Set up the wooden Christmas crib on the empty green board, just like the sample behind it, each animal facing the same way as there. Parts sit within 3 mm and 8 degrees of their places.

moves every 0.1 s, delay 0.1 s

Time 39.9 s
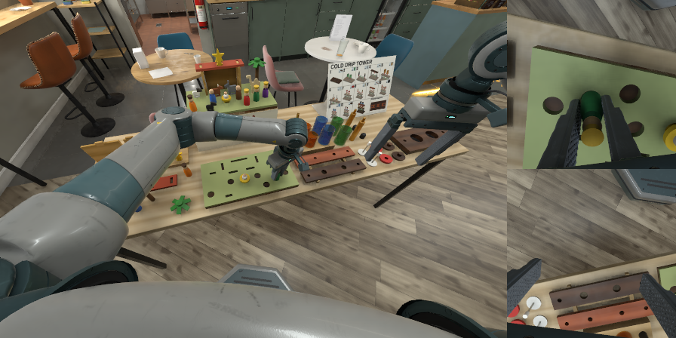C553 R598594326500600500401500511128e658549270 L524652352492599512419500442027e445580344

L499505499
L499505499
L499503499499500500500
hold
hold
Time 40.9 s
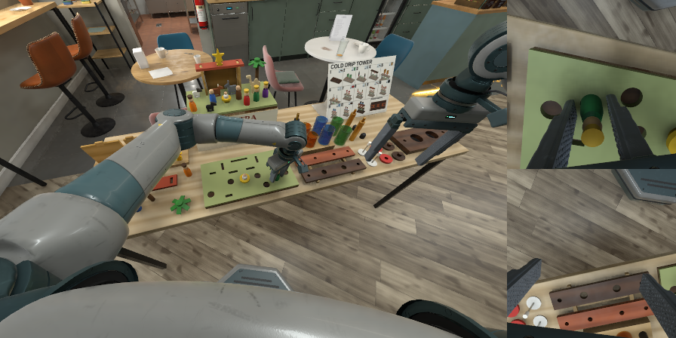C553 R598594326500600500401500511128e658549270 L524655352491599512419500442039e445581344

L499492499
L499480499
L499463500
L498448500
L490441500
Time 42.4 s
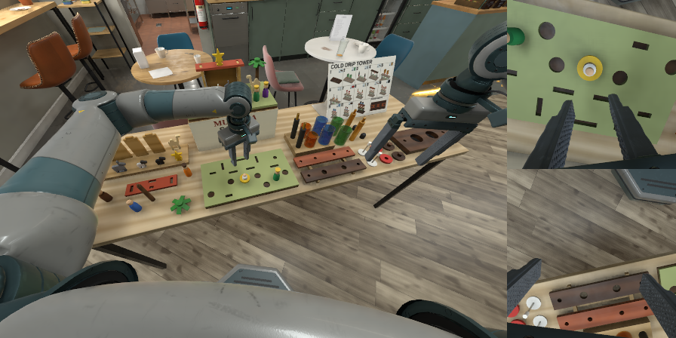C553 R599594326500600500401500511128e658549269 L481631356495600507419500442045e400567339

L431505505497500499500
L430505506497500499500
L430505506497500499500
L430505505498500498500
L430505505498500498500
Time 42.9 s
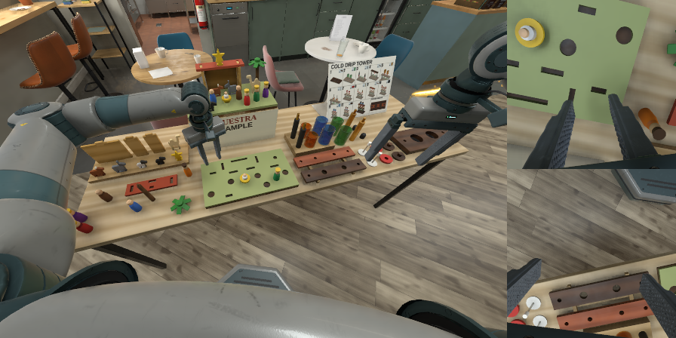C553 R599594326500600500401500511128e658549269 L453633359498600503419500442045e376567325

L433506505
L437508505498500499500
L446510504
L459511503
L473510501499500500500
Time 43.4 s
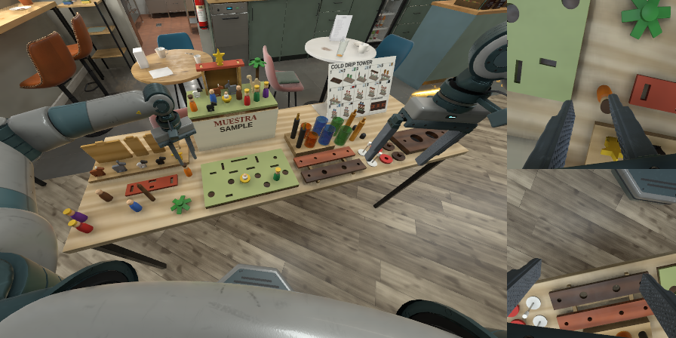C553 R599594326500600500401500511128e658549269 L429637361500600501419500442045e361566311

L486506500
hold
hold
hold
L500513499
L500527498501499500500
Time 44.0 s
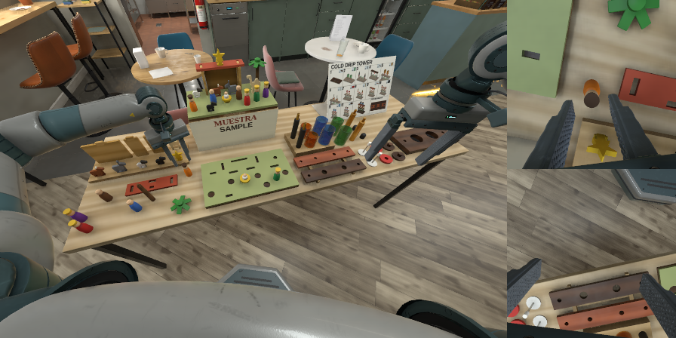C553 R599594326500600500401500511128e658549270 L426638361500600500419500442045e359567309

L500541498
L500545499
L500541499e504514501
L500532499
L499519499
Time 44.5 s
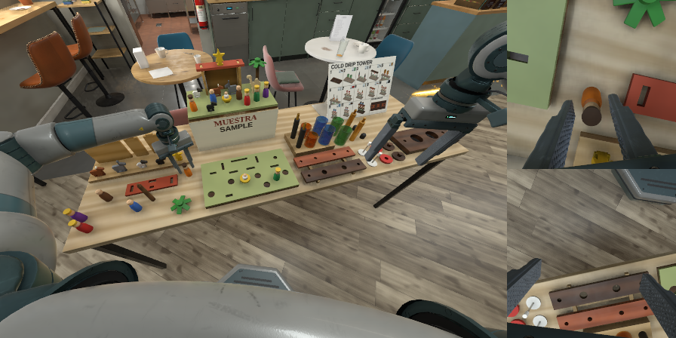C553 R599594326500600500401500511128e658549269 L426654361500600500419500441045e360573308

L499509499
L499502499500500500500
L500500499
hold
hold
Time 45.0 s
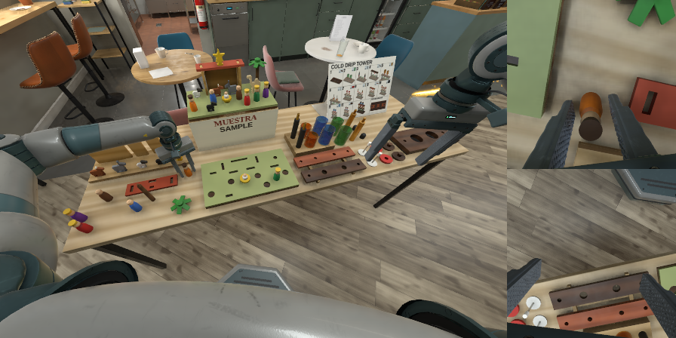C553 R599594326500600500401500511128e658549270 L426658361500600500419500441045e360574309

hold
L500499499500500500460
L500499499500500500460
L500499499500500500463
hold
L501498498
L506490494
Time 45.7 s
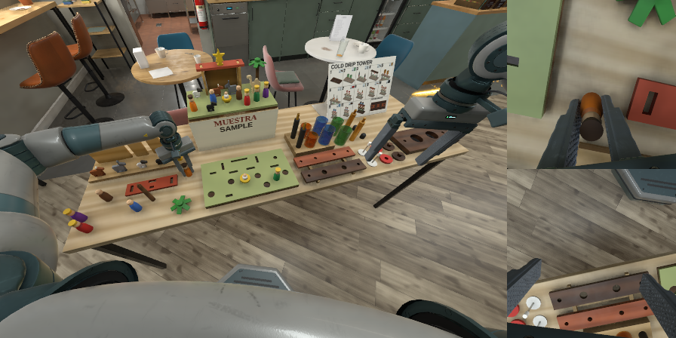C553 R599594326500600500401500511128e658549269 L426658361500600500419500441027e360574309

L514481487
L527477474
L539478463
L548482454
L551485452
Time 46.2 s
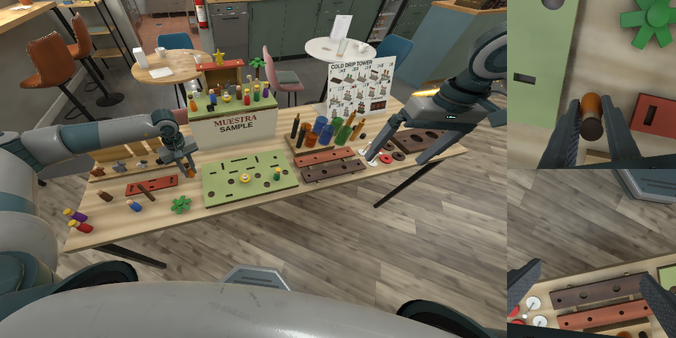C553 R599594326500600500401500511128e658549270 L435651353500600501419500441027e362573311

L551489452
L547493455499501499500
L537500464
L526505474
L515506485
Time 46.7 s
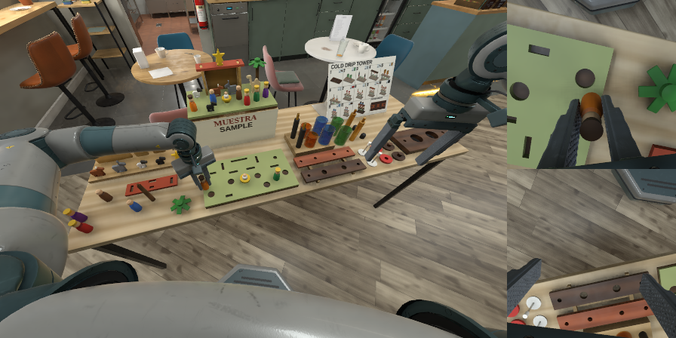C553 R599594326500600500401500511128e658549270 L453648335500600501419500442027e371578318

hold
hold
hold
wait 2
L500501498
L500504498
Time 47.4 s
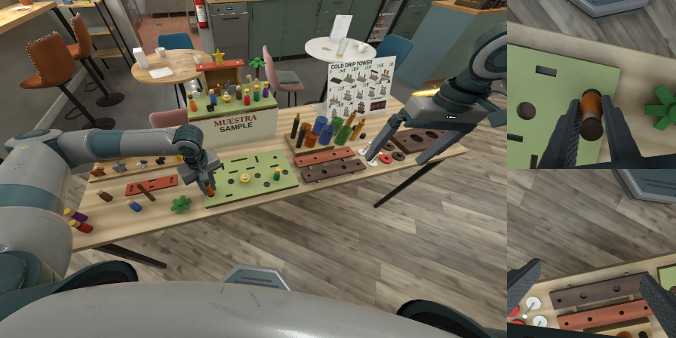C553 R599594326500600500401500511128e658549270 L456650333500600500419500442027e372579319

L500506497
L500506498501500500500
L499505499
L499505499
L499505499
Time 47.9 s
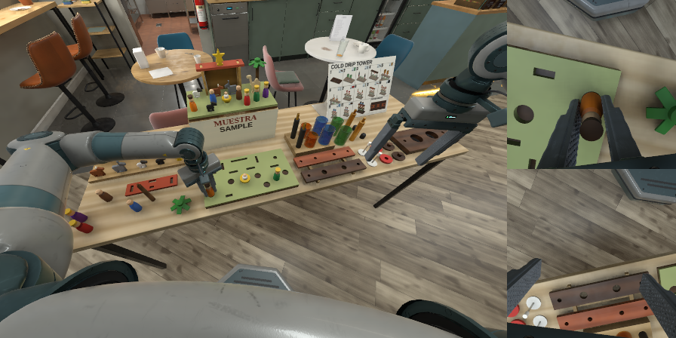C553 R599594326500600500401500511128e658549270 L456652332500600501419500442027e372580318

L500506499
L500506499
L500506499
L500504499
hold
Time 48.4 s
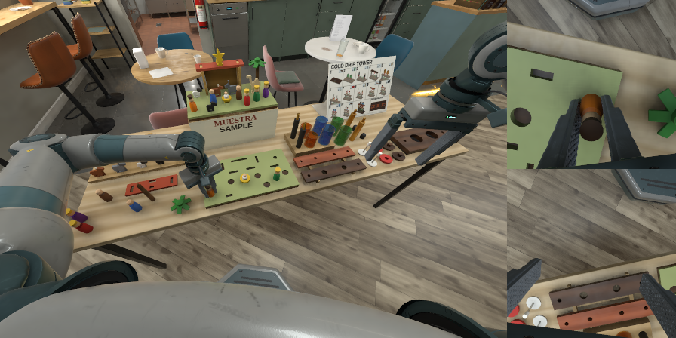C553 R599594326500600500401500511128e658549270 L456655332500600501419501442027e372582318

L499501499
hold
hold
L499501499500500500515
L499501499500500500512
hold
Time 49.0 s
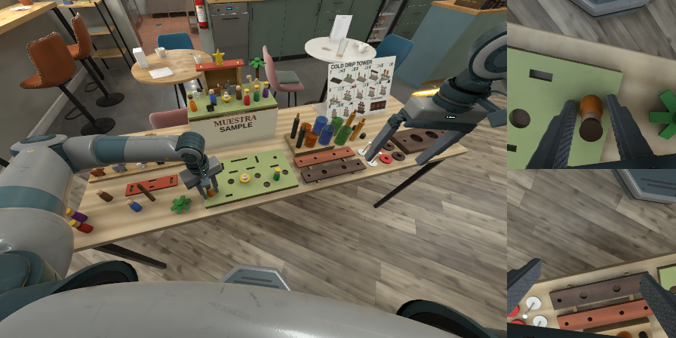C553 R599594326500600500401500511128e658549270 L456655332500600501419500442039e372582318

hold
L500492499e502492504
L500479499e502485506
L499462499e500480506
L498446499e499471507
L490439498500499500500
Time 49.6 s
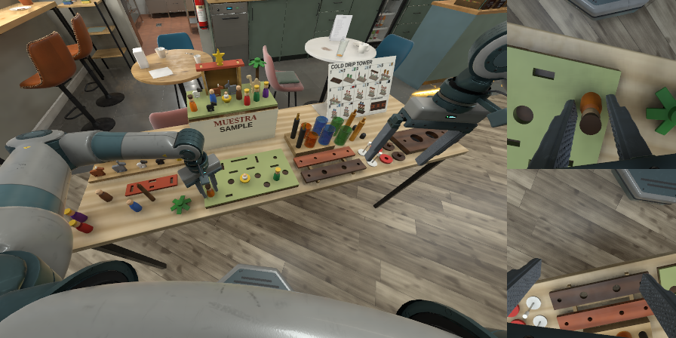C553 R599594326500600500401500511128e658549270 L456648332500600501419501442039e372576319

L475440495500498500500
L458451491499496500500
L443465488499496500500
L434478487499495500506
L430487486499495501500
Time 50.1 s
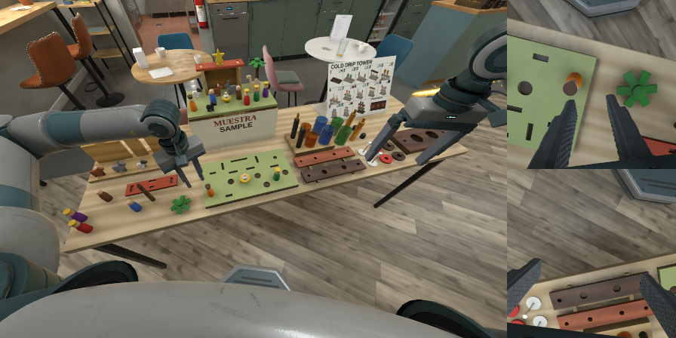C553 R599594326500600500401500511128e658549269 L443628330500600501421501439039e357564307

L429492486499495501500
L428494486500496501500
L428494486500496500500
L427495486500496500500
L428498485500495501500
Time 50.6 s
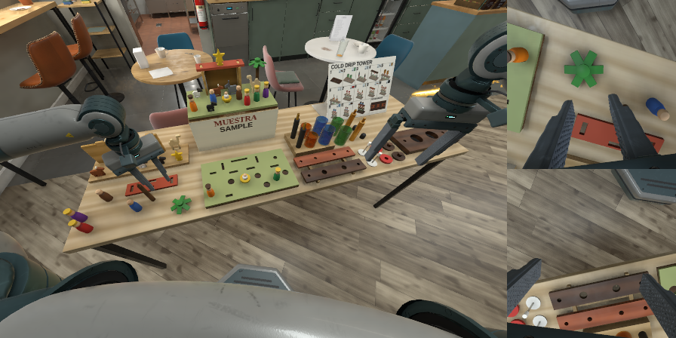C553 R599594326500600500401500511128e658549270 L414625325500600500425500434045e340557277

L429504486500495501500
L435515488500495501500
L447529490500496501500
L463538492500497501500
L479538495
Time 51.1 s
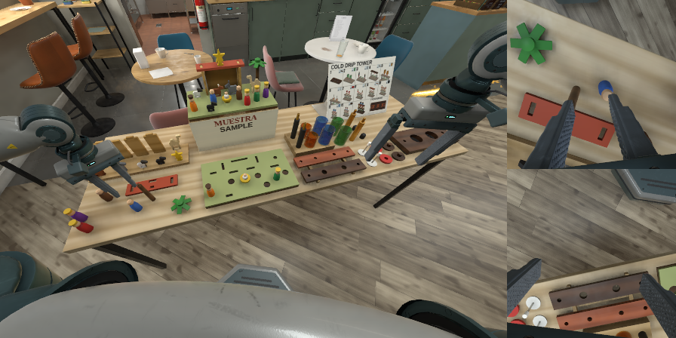C553 R599594326500600500401500511128e659549270 L388630321500600500429500429045e334551255

L491529497
L497517499
L500507499
hold
hold
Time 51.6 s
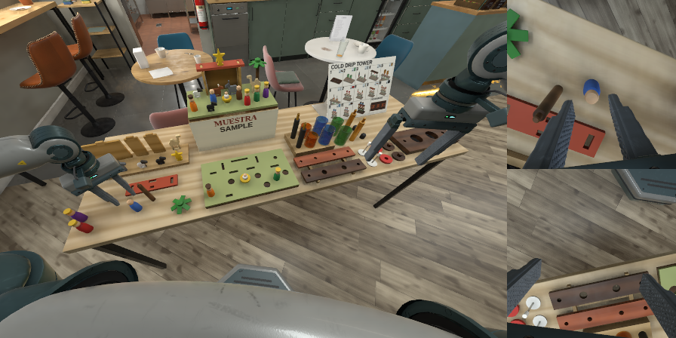C553 R599594326500600500401500511128e658549270 L384640320500600500430500428045e334552254

hold
hold
hold
L501499500
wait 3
L500511498
L500524496500500499500
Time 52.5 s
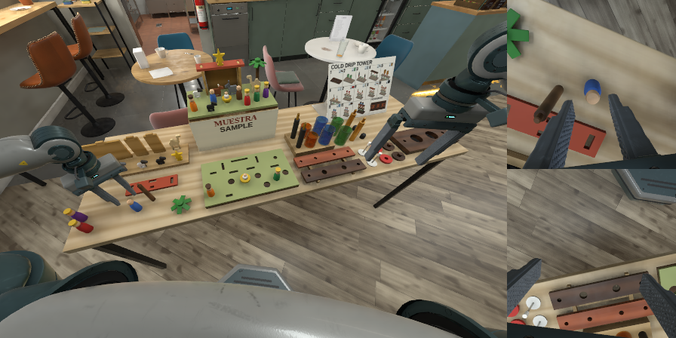C553 R599594326500600500401500511128e658549270 L385640320500600500430500428045e334552255

L500537496
L500542497
L500538498
L501530499
L500518499
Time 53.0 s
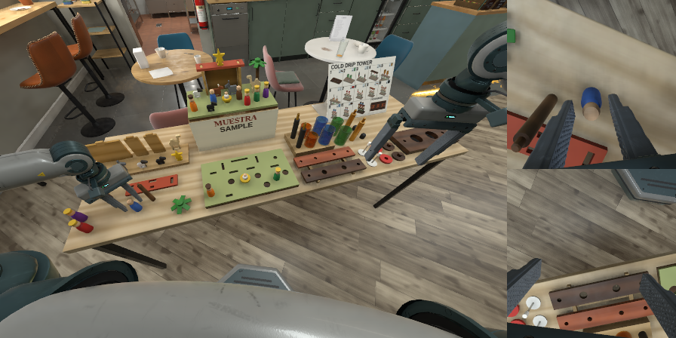C553 R599594326500600500401500511128e659549270 L385654319501600499430500428045e335555258

hold
hold
hold
hold
L501499499500500500460
L501499499500500500460
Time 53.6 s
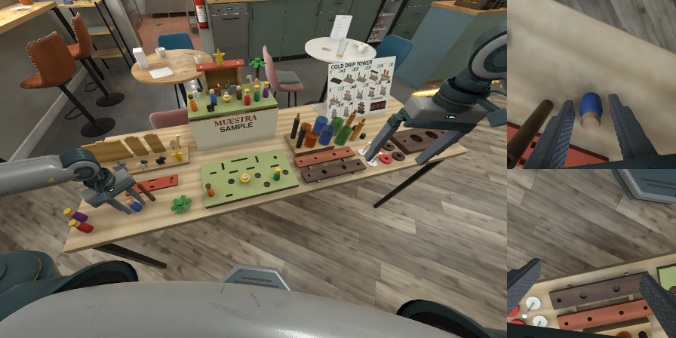C553 R599594326500600500401500511128e658549270 L385658319500600500430500428045e335556259

L501499499500500500460
L500499499500500500490
L500491500500500500490
L500478500500500500490
L500460500
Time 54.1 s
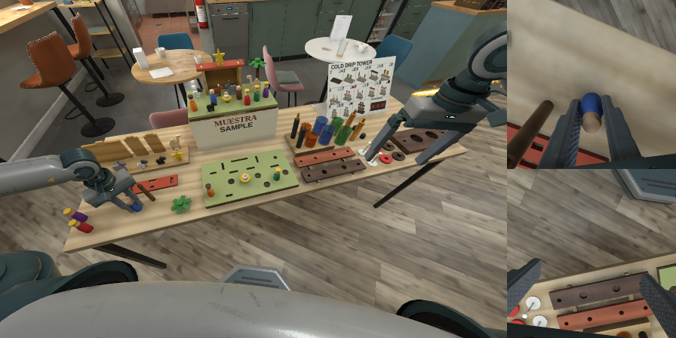C553 R599594326500600500401500511128e659549270 L385657319501600500430500428027e335555258

L500444498
L501433499
L503428501
L511435510
L523448524
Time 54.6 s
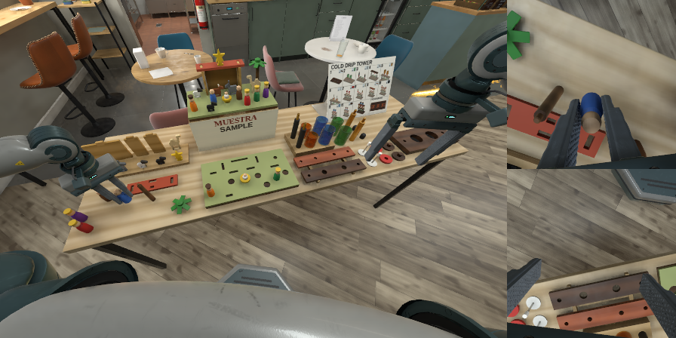C553 R599594326500600500401500511128e658549270 L385633320501600500430501428027e334550253

L535468537
L544488547e516519573
L548503551e523518578
L550511552
L552515548
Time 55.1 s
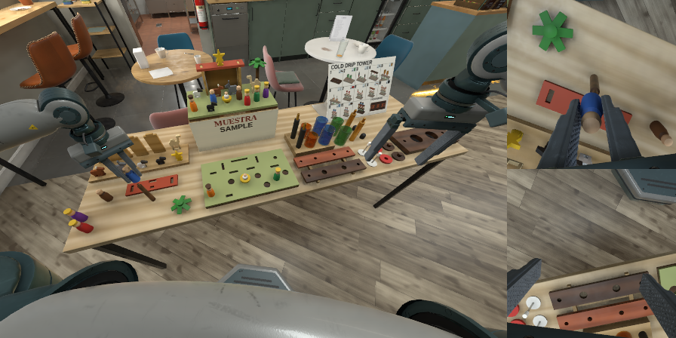C553 R599595326500600500401500511128e658549270 L400625336501600499430500428027e341557279

L555517545
L559518539
L563518532
L566519523e544517557
L569519514
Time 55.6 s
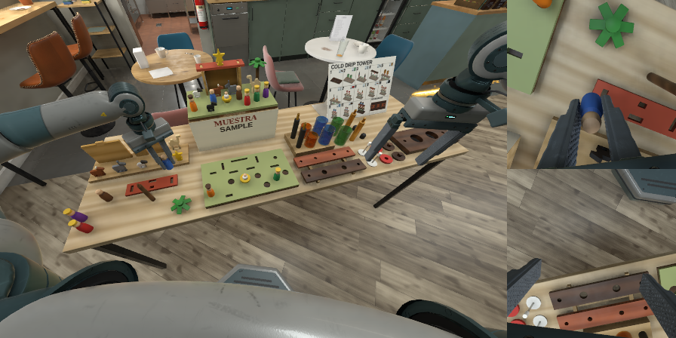C553 R599594326500600500401500511128e658549270 L423632353500600499430499428027e356565305

L570518505
L571517496
L570517490
L570517486
L568518484
